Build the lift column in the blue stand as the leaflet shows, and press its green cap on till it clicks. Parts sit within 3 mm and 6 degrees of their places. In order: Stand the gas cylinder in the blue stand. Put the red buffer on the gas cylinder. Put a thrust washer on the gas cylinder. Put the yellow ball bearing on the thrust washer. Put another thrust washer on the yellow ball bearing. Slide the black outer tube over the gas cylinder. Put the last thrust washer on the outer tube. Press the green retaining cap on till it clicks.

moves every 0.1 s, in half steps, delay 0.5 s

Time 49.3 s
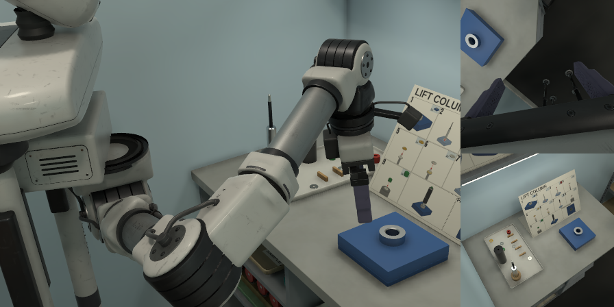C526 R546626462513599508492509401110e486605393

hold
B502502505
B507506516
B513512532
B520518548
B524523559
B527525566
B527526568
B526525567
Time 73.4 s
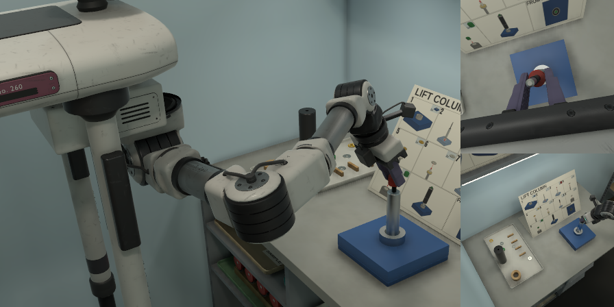C526 R577660534541589520544500410024e506618446

R500500500500500500514
R500500500
hold
hold
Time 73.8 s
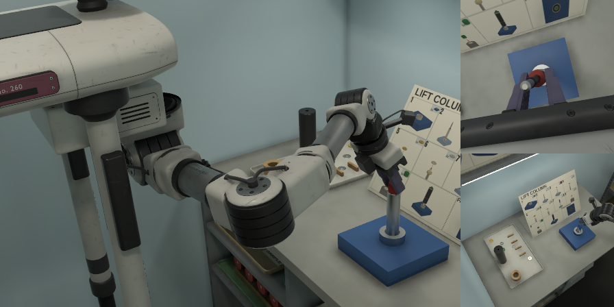C526 R577663534541589520544500410024e506620445

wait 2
R498496499
R489480495
R476458491
R459442498
R448440514
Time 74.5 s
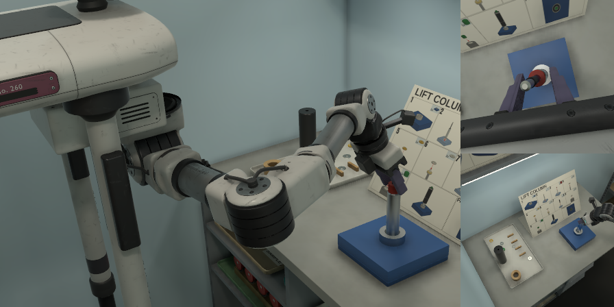C526 R577663534541589520544500410038e506619445

R446462549
R449492581499498502500
R458514600
R465524604
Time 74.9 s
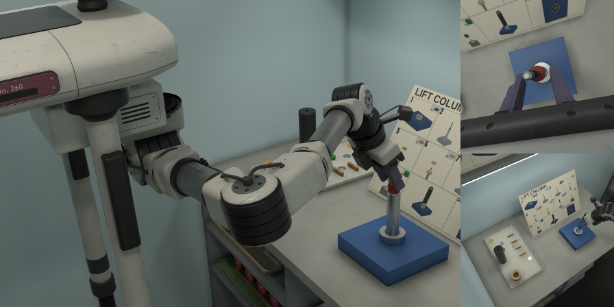C526 R575659533541589520544500410038e504617444

R472530607
R479534606
R486536604499500502500
R488538603
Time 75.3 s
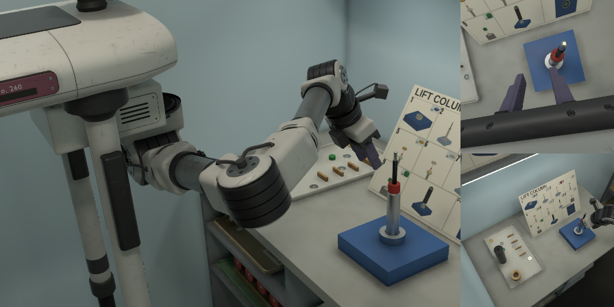C526 R564651542540589520544500410038e506610447

R492540604
R494542605
R501544602500498500500
R503546601
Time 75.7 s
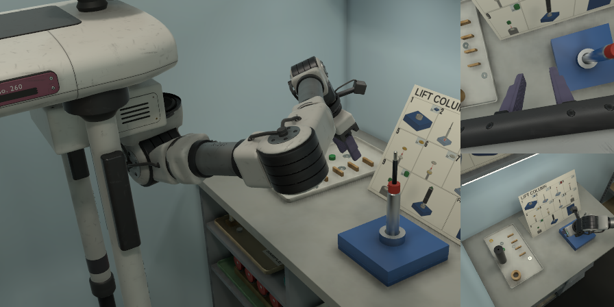C526 R558657564540590519545500410038e522606463

R508546600
R510548601
R515550598
R517552597501500502500
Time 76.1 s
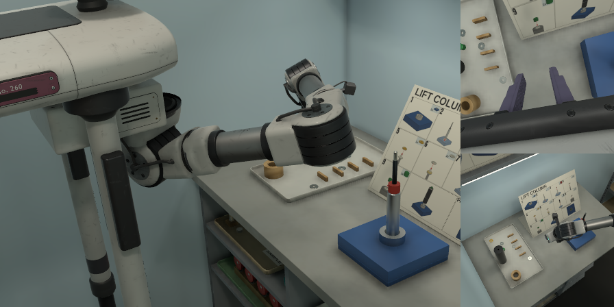C526 R556666586539590519544500410038e536607485

R520556594
R521560590500498500500
R522562580
R522562567
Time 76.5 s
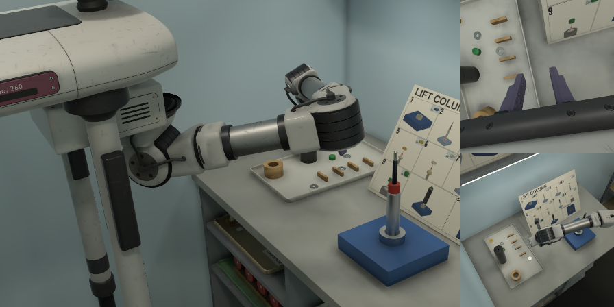C526 R557675608539590519545499411038e543612507

R518556545
R512544524
R506524508
hold
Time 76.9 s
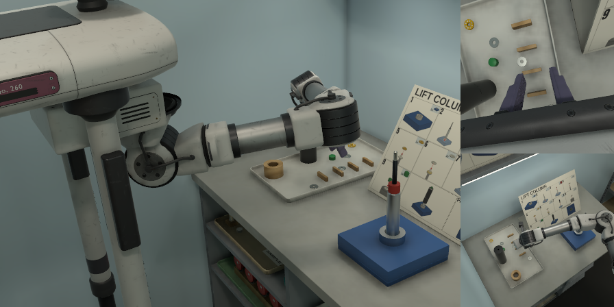C526 R561687628538591519545500411038e545621528

R502500499
hold
hold
hold
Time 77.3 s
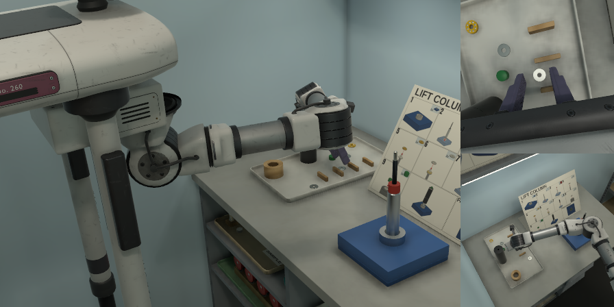C526 R565699639538590519546500411038e544628539

R502502501
R506504502
R508508500
R508510500
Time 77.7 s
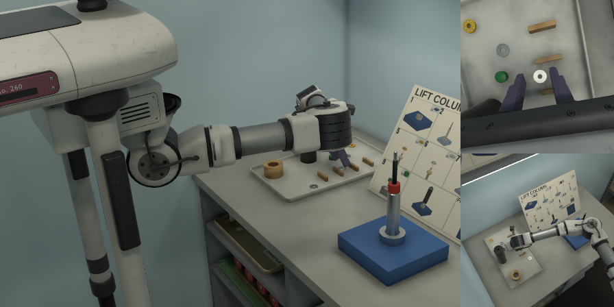C526 R565700639538590520546500411038e543629539

R504510499
R500510500
R500510500
R500510500
R500508500
